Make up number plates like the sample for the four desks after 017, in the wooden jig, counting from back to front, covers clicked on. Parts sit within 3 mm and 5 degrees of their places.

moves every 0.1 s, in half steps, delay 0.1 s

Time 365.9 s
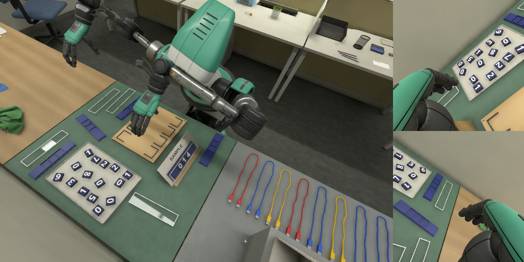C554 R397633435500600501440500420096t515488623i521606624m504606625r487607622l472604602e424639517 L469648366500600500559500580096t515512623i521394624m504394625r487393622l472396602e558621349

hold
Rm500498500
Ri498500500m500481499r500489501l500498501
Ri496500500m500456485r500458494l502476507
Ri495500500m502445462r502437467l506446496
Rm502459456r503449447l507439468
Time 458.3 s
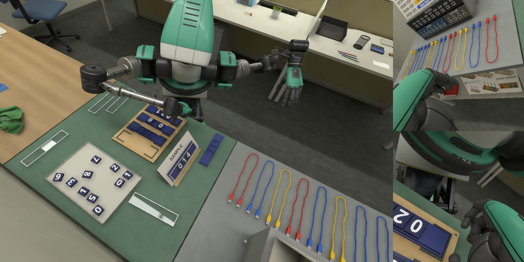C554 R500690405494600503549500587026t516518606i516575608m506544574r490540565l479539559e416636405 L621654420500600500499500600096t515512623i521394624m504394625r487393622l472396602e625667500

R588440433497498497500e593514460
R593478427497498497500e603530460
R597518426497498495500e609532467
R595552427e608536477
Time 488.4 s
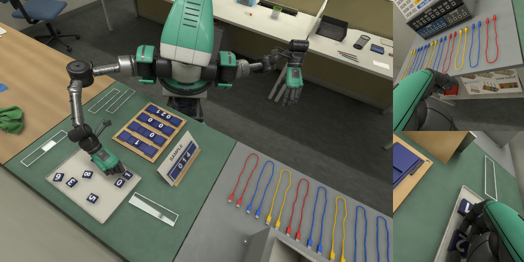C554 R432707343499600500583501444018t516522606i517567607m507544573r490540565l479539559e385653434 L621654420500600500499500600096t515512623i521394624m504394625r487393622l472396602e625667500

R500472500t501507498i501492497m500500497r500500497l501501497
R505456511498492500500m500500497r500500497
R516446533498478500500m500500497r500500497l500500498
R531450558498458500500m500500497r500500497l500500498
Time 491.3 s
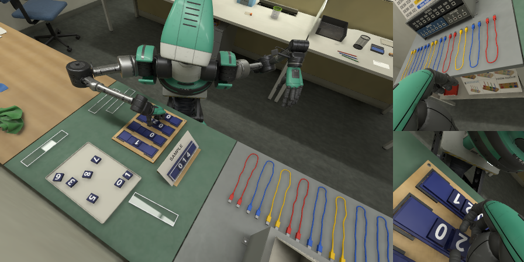C554 R468701406500599486549513586018t517524607i517568608m507545563r490543556l478542551e387650430 L621654420500600500499500600096t515512623i521394624m504394625r487393622l472396602e625666500

R499506504
R498504507504500501500
R499504502518500506500
R501508496529500507500
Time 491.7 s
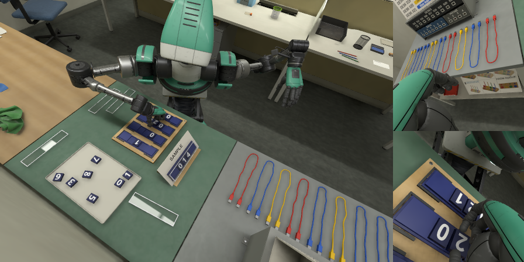C554 R468703406500599486549512586018t517524607i517568608m507545563r490543556l478542551e387651430 L621654420500600500499500600096t515512623i521394624m504394625r487393622l472396602e625666501

R503506495522500507500
hold
hold
R500500502500500500500t500505498i501494498
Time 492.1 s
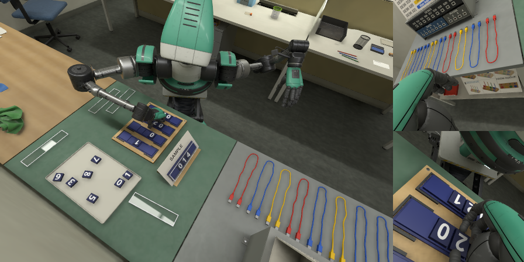C554 R468704406496600499549503587018t517524607i517568608m507545563r490543556l478542551e390651425 L621654420500600500499500600096t515512623i521394624m504394625r487393622l472396602e625666500

Rt500502499i500498499
Rt500499500i500501500
Rt500498500
Rt500497500i500502500
Rt500497500i500503500
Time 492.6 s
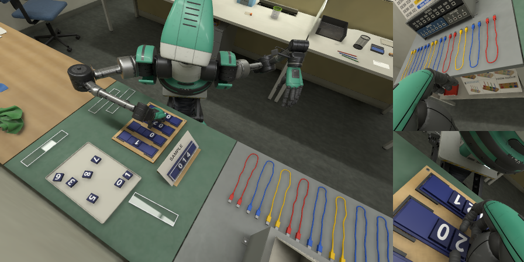C554 R468704407496600499549503587019t517522607i517569608m507545563r490543556l478542551e390651425 L621654420500600500499500600096t515512623i521394624m504394625r487393622l472396602e625666501

Rt499496500i499505500
Rt499498500m500499504r500499502l500499501
Rm500500506r500498506l501498505
Ri500501500m500500506r500499505l500498504
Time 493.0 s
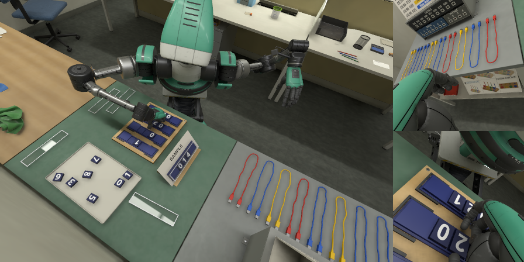C554 R468704407496600499548503587025t516519607i516574608m507544565r490542557l478541551e390651425 L621654420500600500499500600096t515512623i521394624m504394625r487393622l472396602e625666501

R500496500m500500506r500499503l501498504
R500480498m500499505r500500502l501498503
R497460495500504500500m500499504r500500502l501499503
R490452467500522500500r500500502e493484512
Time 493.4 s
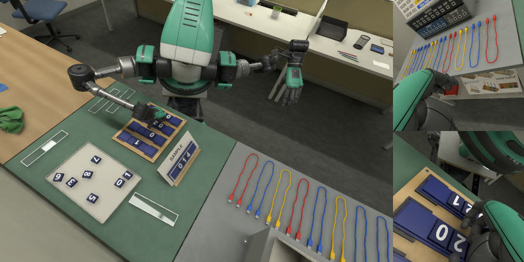C554 R468701406496600499549503587025t516519607i516574608m507543573r490541562l479538557e390651425 L621654420500600500499500600096t515512623i521394624m504394625r487393622l472396602e625666501

R482456434500544500500r500500502e490486517
R471468402500564500500r500500502l500500501e490494517
R467476385498576500500e491498515
R463488377498580500500r500499501l500501501e494498510
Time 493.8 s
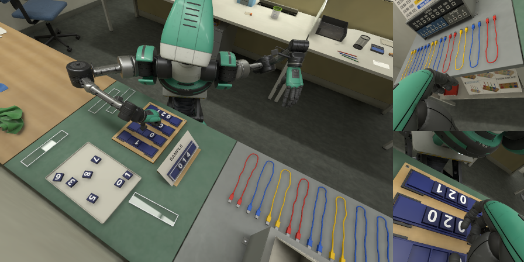C554 R464694392496600500574503567025t516519607i516574608m507543574r490541565l479538559e389649427 L621653420500600500499500600096t515512623i521394624m504394625r487393622l472396602e626667500

R463494375498582499500r500499501e497500505
R462502373498584499500
R464506373496584499500
R464512373496584501500e507500488
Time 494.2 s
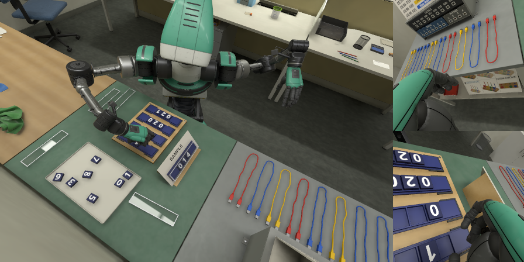C554 R457693367497600502599503516025t516519607i516574608m507543574r490540566l479539559e388649428 L621654420500600500499500600096t515512623i521394624m504394625r487393622l472396602e626667500

R465518375496582499500e511494485
R467526385496574499500
R471530402496564499500
R481532431496548501500
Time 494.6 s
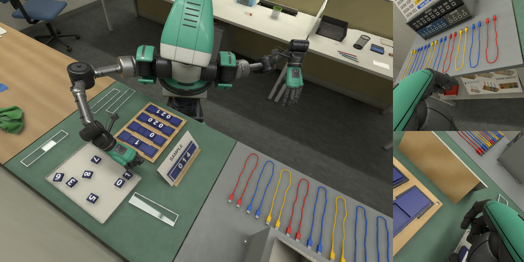C554 R450697343498600501593502464025t516519607i516574608m507543574r490540566l479539559e391648425 L621653420500600500499500600096t515512623i521394624m504394625r487393622l472396602e626667500

R486526454496532501500
R495516479496516501500
R498508492
hold
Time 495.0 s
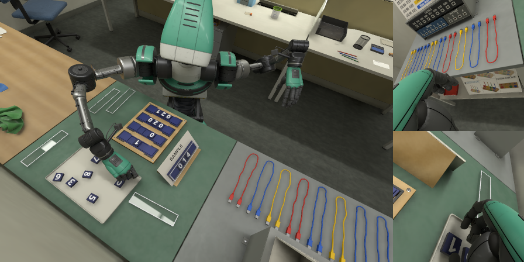C554 R447701335498600500584501446025t516519607i516574608m507543574r490540566l479539559e392649422 L621654420500600500499500600096t515512623i521394624m504394625r487393622l472396602e626667500

hold
hold
R500516500500498500500
R500530500
R500534502
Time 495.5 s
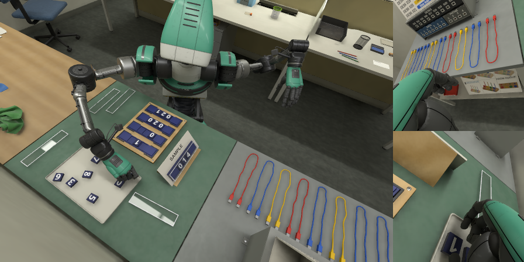C554 R448703335498600500584501446025t516519607i516574608m507543574r490540566l479539559e392650422 L621653420500600500499500600096t515512623i521394624m504394625r487393622l472396602e626667500

R500522502
hold
R500502500
hold
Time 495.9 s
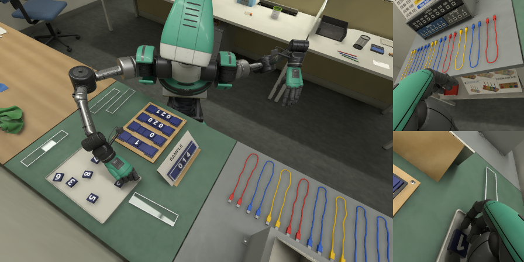C554 R448707335498600500585501447025t516519607i516574608m507543574r490540566l479539559e392652422 L621653420500600500499500600096t515512623i521394624m504394625r487393622l472396602e626667500

hold
Rt501505500i501495500
hold
Ri501495500
Ri500495500
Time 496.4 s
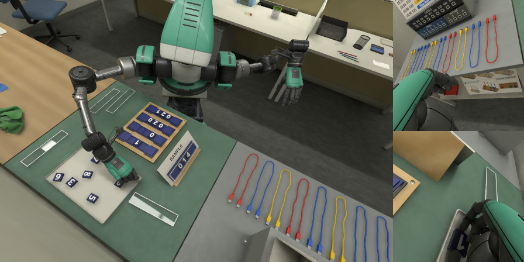C554 R448707335498600500585501447019t517523607i517570608m507543574r490540566l479539559e392652422 L621654420500600500499500600096t515512623i521394624m504394625r487393622l472396602e626667500

Rt500499500i500497500
Rt500499499i500497499
Rt500503498i501496498m500500497r500500498l500500498
Rt500506497i501494497r500500497
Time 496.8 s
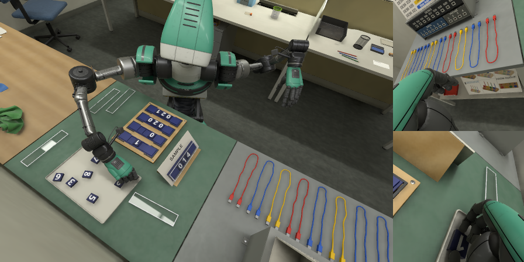C554 R448707335498600500585501447019t517522607i517567608m507543574r490540566l479539559e392652422 L621654420500600500499500600096t515512623i521394624m504394625r487393622l472396602e626667500

R500490500t500504499i501496499m500500497l501500497e500490502
R500472500t500505499i501493498m500500497r500500497e500486502
R502452510500490500500t500506498i501492497m500500497r500500497l501501498e500484502
R508446531502476501500t500507498i501491497m500500497l500500498e499484504
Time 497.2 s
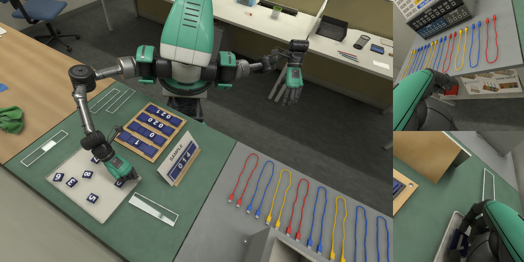C554 R448704335498600500585501447017t517523607i517568608m507543569r490540562l479539556e392650422 L621654420500600500499500600096t515512623i521394624m504394625r487393622l472396602e626667500

R511448551504458501500t500507497m500500497r500500497l500500498
R513460571507442502500
R516476581509432502500m500500497r500501497l500501498
R519486584511428501500
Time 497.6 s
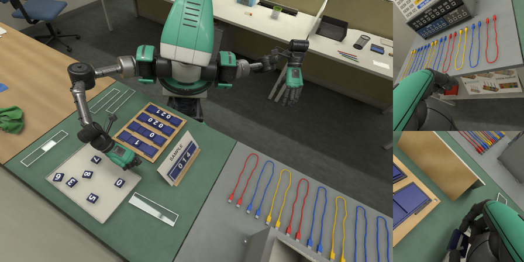C554 R450695346497600502597504475017t517524607i517568608m507543566r491540559l479540554e392648423 L621653420500600500499500600096t515512623i521394624m504394625r487393622l472396602e626667500

R519492584513428501500e506498492
R519496586512428499500m500501498r499501499l500501498e508498490
R519500586514430499500e508502490
R517504584514430497500e509504487
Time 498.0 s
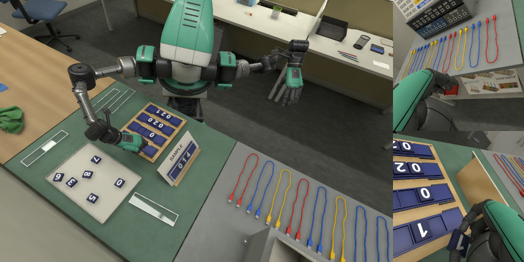C554 R453693363494600507597504524017t517524607i517568608m507544563r490541557l478541552e392648422 L621654420500600500499500600096t515512623i521394624m504394625r487393622l472396602e626667500

R517510584514430497500m500501500r500501499e511504485
R519514584513428495500e511506485
R518518580515432494500e511508485
R516520572513440495500
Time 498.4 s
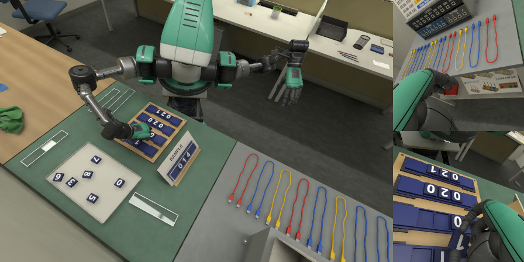C554 R457695380492599512575498566018t517524607i517568608m507545563r490542556l478542551e394649420 L621654420500600500499500600096t515512623i521394624m504394625r487393622l472396602e626667500

R513524559512452497500
R509522543510466498500
R504516524508480498500
R502508510
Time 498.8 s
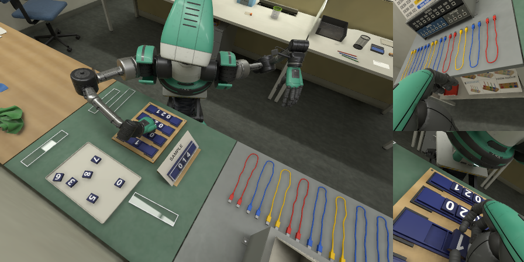C554 R459699390490598517552491585018t517524607i517568608m507545563r490542556l478542551e396651418 L621654420500600500499500600096t515512623i521394624m504394625r487393622l472396602e626667500

hold
R500500502500500500500
hold
hold
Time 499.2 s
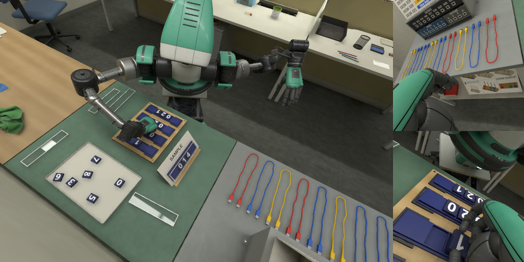C554 R459700391490598517550490586018t517524607i517568608m507545563r490542556l478542551e396652417 L621654420500600500499500600096t515512623i521394624m504394625r487393622l472396602e626667500

R500502500499498496500
R498506500497496495500
R498510500
R500510500
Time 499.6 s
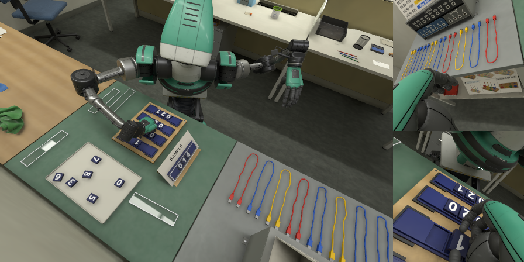C554 R459701391492598516548490587018t517524607i517568608m507545563r490542556l478542551e395652418 L621654420500600500499500600096t515512623i521394624m504394625r487393622l472396602e626667500

R501506498
R503504495496500499500
R500506498482500494500
R499510504471500493500
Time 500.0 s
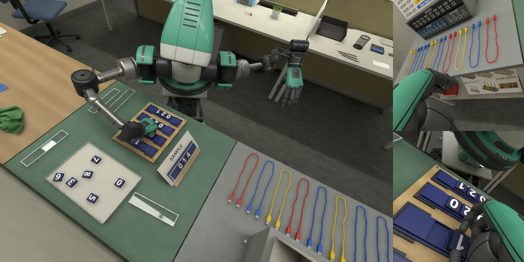C554 R459702390493599514548491587018t517524607i517568608m507545563r490542556l478542551e395653417 L621654420500600500499500600096t515512623i521394624m504394625r487393622l472396602e626667500

R498506507476500494500
Re489492515
hold
hold
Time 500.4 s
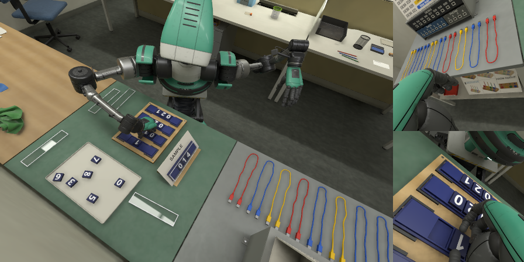C554 R459704391496600501548501588018t517524607i517568608m507545563r490542556l478542551e392652422 L621653420500600500499500600096t515512623i521394624m504394625r487393622l472396602e626667500

hold
hold
Rt499506498i502490496r500501500
R498500500
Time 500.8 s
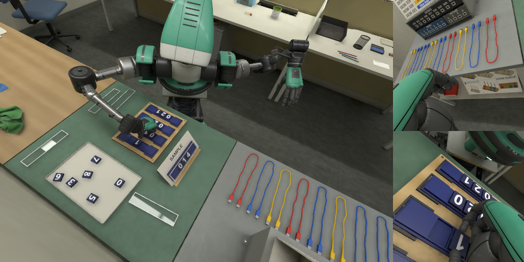C554 R459704391496600501548501588018t517524607i517568608m507545563r490542556l478542551e392652422 L621654420500600500499500600096t515512623i521394624m504394625r487393622l472396602e625667500

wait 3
Rt500503499i501495498
Rt501500500i500499500
Rt500499500i500501500
Rt500498500i500502500
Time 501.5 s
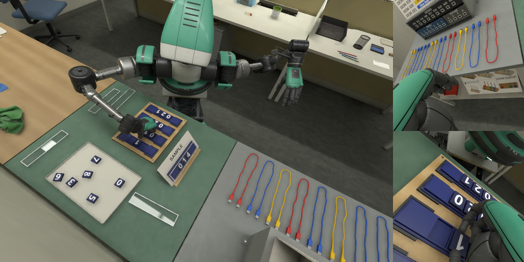C554 R459704391496600501548501588018t517524607i518568609m507545563r490543556l478542551e392652422 L621654420500600500499500600096t515512623i521394624m504394625r487393622l472396602e625667500

Rt499497500i499503500
Rt499496500i499503500
Ri499505500m500499504r500498503l500500502
Ri500504499m500500506r500497504l500499503
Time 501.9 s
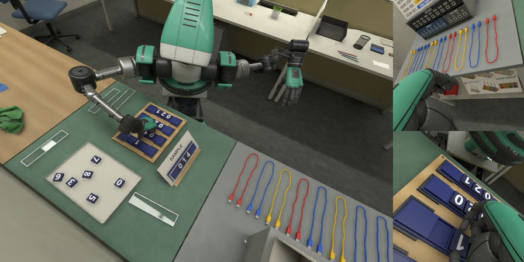C554 R459704391496600501548501588023t516520607i517571609m507545563r490543556l478542551e392652422 L621654420500600500499500600096t515512623i521394624m504394625r487393622l472396602e625667500

Rt500500499m500500506r500498506l501498506
Ri500501499m500500506
R500490500m500499505l500500503
R500470500r500500502l500500502
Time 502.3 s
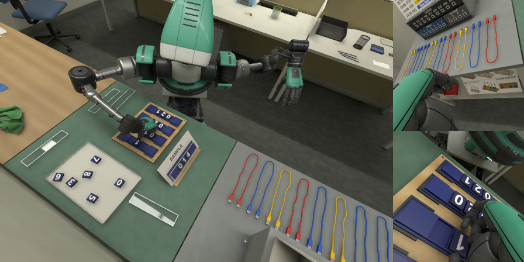C554 R459704391496600501548501588026t516519607i517575608m507545570r490540562l479540556e392652422 L621654420500600500499500600096t515512623i521394624m504394625r487393622l472396602e625667500

R488454493500512500500m500499502r500500502l500500502
R468448477500530500500r500500502
R445454460500550502500r500500502
R429464446500566502500l500499501
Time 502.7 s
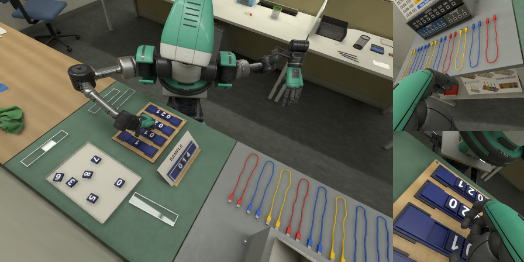C554 R456696389496600501555501583025t516519606i516575607m507543574r490540564l478540559e390650425 L621654420500600500499500600096t515512623i521394624m504394625r487393622l472396602e626667500

R419474440500576502500
R414482437500580502500e475500548
R415486439499578502500
R417490438499578502500
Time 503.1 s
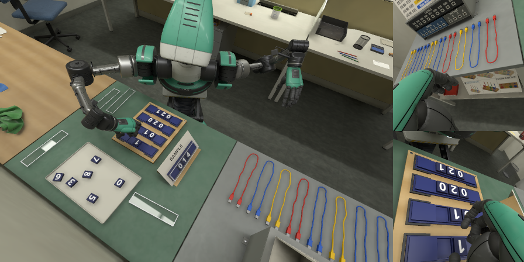C554 R441691377496600504588501547025t516519606i516575607m507543574r490540566l478539560e385651434 L621654420500600500499500600096t515512623i521394624m504394625r487393622l472396602e625667500

R417494438499578502500
R416498436499580502500
R416500436497580503500
R416502436497578503500
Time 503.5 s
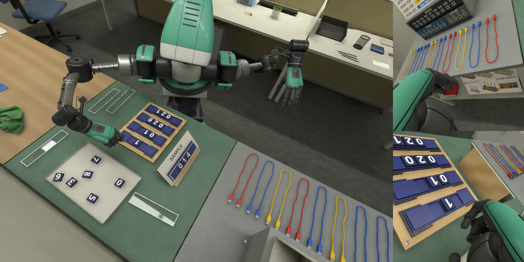C554 R424689365497600505600503494025t516519606i516575607m507543574r490540566l478539560e382652440 L621654420500600500499500600096t515512623i521394624m504394625r487393622l472396602e625666501

R417504438497578503500
R417506438497578503500
R416510436497580503500
R416512436497580503500e497494503
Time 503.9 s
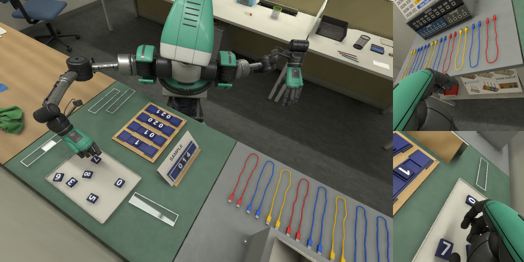C554 R407690352499600505582504443025t516519606i516575607m507543574r490540566l478539560e381653444 L621654420500600500499500600096t515512623i521394624m504394625r487393622l472396602e625666501

R416516436495580503500
R418520436495578503500
R423528441497574503500
R431532445497568503500
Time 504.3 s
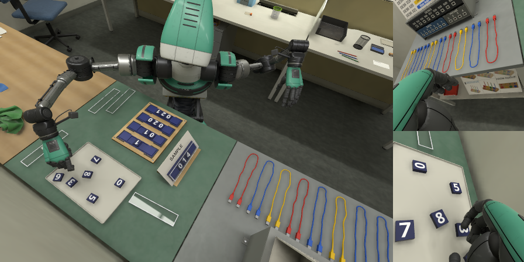C554 R390693340499600503540503408025t516519606i516575607m507543574r490540566l478539560e381653443 L621654420500600500499500600096t515512623i521394624m504394625r487393622l472396602e626667500

R446534456495554503500
R466532469497538503500
R481524482499522502500
R494512491
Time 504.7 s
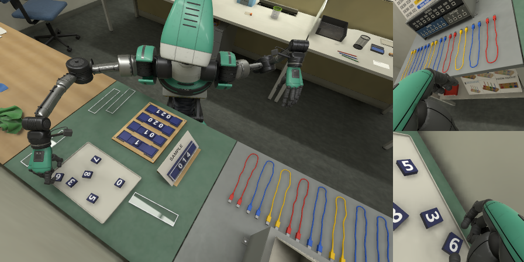C554 R379699331499600501502501400025t516519606i516575607m507543574r490540566l478539560e382653439 L621654420500600500499500600096t515512623i521394624m504394625r487393622l472396602e626667500

hold
hold
hold
hold
hold
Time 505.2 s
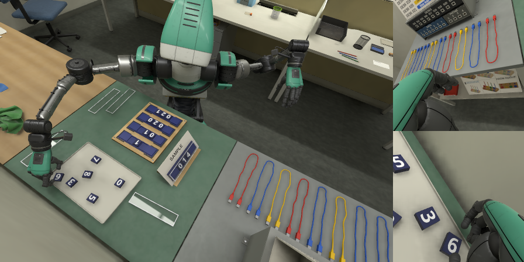C554 R378701330499600501498501400025t516519606i516575607m507543574r490540566l478539560e383653438 L621654420500600500499500600096t515512623i521394624m504394625r487393622l472396602e626667500

hold
R502498500
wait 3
R500516500
R500532500
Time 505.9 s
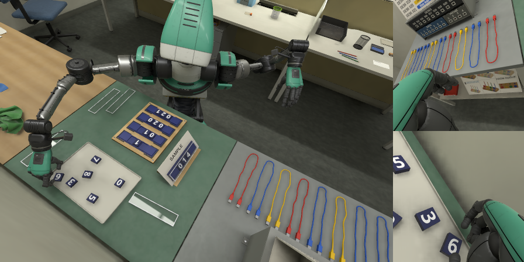C554 R378701330499600501498501400025t516519606i516575607m507543574r490540566l478539560e383653438 L621654420500600500499500600096t515512623i521394624m504394625r487393622l472396602e626667500

R500534500
R500522500
hold
R500504502
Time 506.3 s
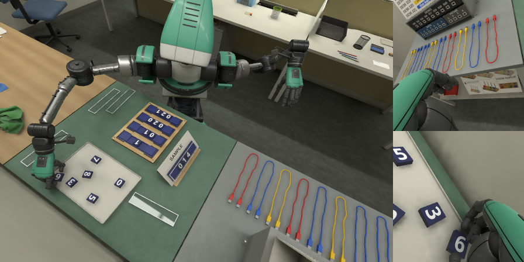C554 R378706330499600501499501400025t516519606i516575607m507543574r490540566l478539560e383655438 L621654420500600500499500600096t515512623i521394624m504394625r487393622l472396602e626667500

hold
hold
hold
Rt501504500i501495500
hold
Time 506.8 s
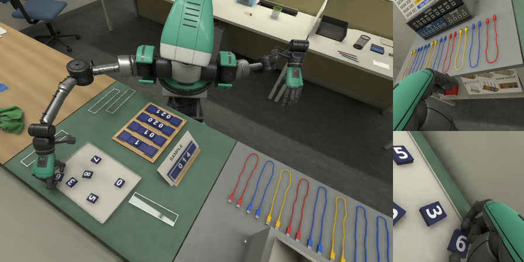C554 R378707330499600501499501400025t516519606i516575607m507543574r490540566l478539560e383655438 L621654420500600500499500600096t515512623i521394624m504394625r487393622l472396602e626667500

Ri500495500
Rt500502500i500495500
Ri500495500
Rt500499500i500499500
Rt500502499i500498499m500500499r500500499l501500499
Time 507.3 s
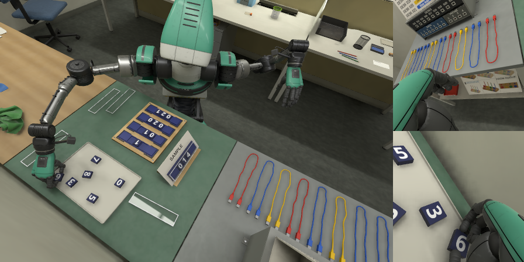C554 R378707330499600501499501400018t517523607i517568608m507543574r490540566l478539560e383655438 L621654420500600500499500600096t515512623i521394624m504394625r487393622l472396602e626667500

Rt500503499m500500497r500500497l501501498
R500488500t500505499i500496499l501500497
R500468500i501495499m500500497r500500497e500486502
R509450510500490500500t500505499i501494498m500500497r500500497l500500498
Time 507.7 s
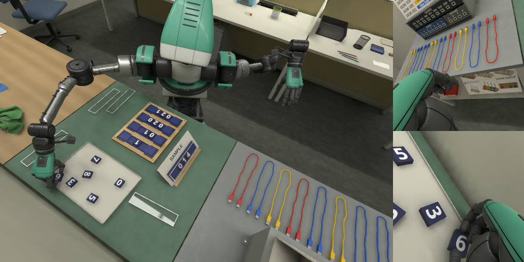C554 R378705330499600501499501400017t517524607i517568608m507543571r490540563l479539557e383655438 L621654420500600500499500600096t515512623i521394624m504394625r487393622l472396602e626667500

R527440526500472502500t500506498i501493497m500500497r500500497l500500498
R548444544502452501500t501507498i501492497m500500497r500500497l500501498
R563456556505434503500
R574468564507424502500t501508497i502491497m500500497r500501498l501501498
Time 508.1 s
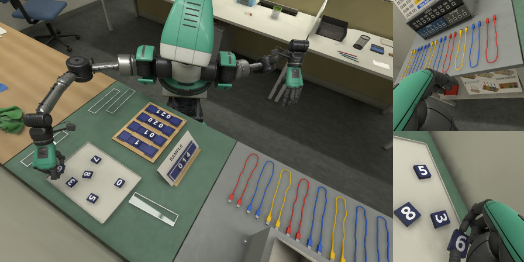C554 R384695336497600501521502402017t517524607i517568608m507543568r490540560l479540555e382653441 L621653420500600500499500600096t515512623i521394624m504394625r487393622l472396602e626667500

R577478568508420500500
R579484567508420498500m500500497r500501498l500501498
R577490569508420498500
R577492569510418498500
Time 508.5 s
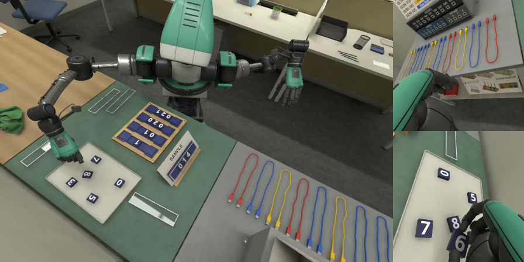C554 R399691349495600504568506427017t517524607i518568608m507543564r491541558l479541553e380653445 L621654420500600500499500600096t515512623i521394624m504394625r487393622l472396602e626667500

R577496569512418497500m500501499r499501499l500501499e503490487
R579498567511420495500
R579498567511420495500
R579504569511420495500m500501499r500501499l500500499
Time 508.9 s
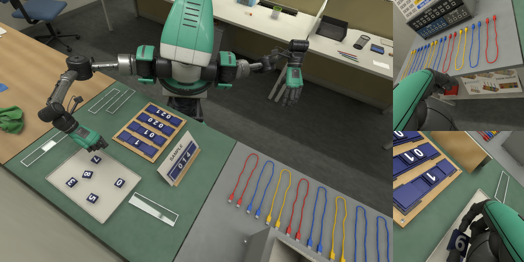C554 R415690362493600507596508473017t518524607i518568608m507544563r490542557l478542552e381652444 L621653420500600500499500600096t515512623i521394624m504394625r487393622l472396602e626667500

R579506567511420495500
R577508568513420493500
R579510567515420492500e517490461
R579514569515422492500
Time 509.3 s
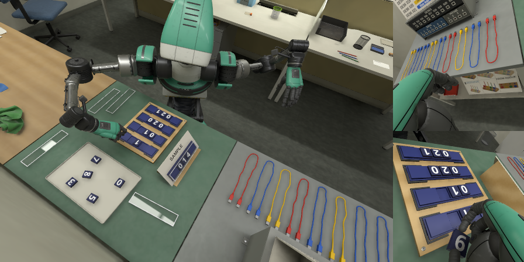C554 R430691376492599511596505528018t518524607i518568608m507545562r490543556l478542551e383652438 L621654420500600500499500600096t515512623i521394624m504394625r487393622l472396602e626667500

R579518569514422490500
R574524566514426490500
R566528558512432491500
R553530547510446491500e523502461
